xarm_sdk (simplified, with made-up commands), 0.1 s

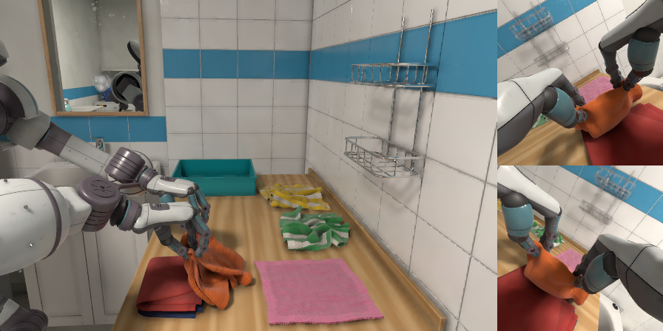R 693 -237 139, 40 16 -90, 89 19 42, 0, tips 19 42 154, 31 59 154, 6 65 154. L 693 -112 138, 40 -17 -90, -89 18 -42, 3, tips 23 -44 153, 32 -67 156, 6 -67 154. Base. Camera 732 -986 543, 11 96 -26, 99 -12 1
right.set_servo_cartesian([693.2, -237.4, 138.7, 154.9, -3.7, 104.0])
right.set_gripper_position(0)
right.move_thumb(18.5, 41.7, 153.6)
right.move_index(31.1, 59.3, 153.8)
right.move_middle(5.7, 65.0, 153.9)
left.set_servo_cartesian([692.9, -112.2, 138.0, -154.9, -4.4, -103.6])
left.set_gripper_position(19)
left.move_thumb(22.7, -43.7, 153.2)
left.move_index(32.2, -66.6, 155.7)
left.move_middle(6.0, -66.8, 154.1)
base.move(0.0, 0.0, 0.0)

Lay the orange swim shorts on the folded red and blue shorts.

right.set_servo_cartesian([681.3, -237.1, 133.8, 153.8, -3.9, 104.1])
right.move_thumb(23.9, 71.3, 143.1)
right.move_index(28.4, 43.0, 146.7)
right.move_middle(6.0, 57.5, 150.6)
left.set_servo_cartesian([680.9, -112.3, 134.0, -153.7, -4.3, -103.7])
left.set_gripper_position(0)
left.move_thumb(24.6, -70.7, 143.0)
left.move_index(29.0, -46.7, 147.1)
left.move_middle(6.8, -58.9, 150.3)
base.move(0.0, 0.1, 0.0)
